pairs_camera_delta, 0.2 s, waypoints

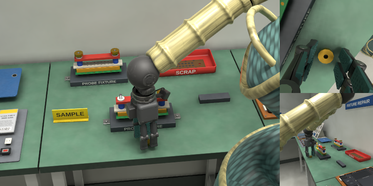R 16 128 1359, 3 79 61, 33 57 -75, 43. Camera 963, -3 -79 -61

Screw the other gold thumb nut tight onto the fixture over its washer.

position x=+1 y=+7 z=+6 rotation rx=+0.0 ry=+0.0 rz=+0.1
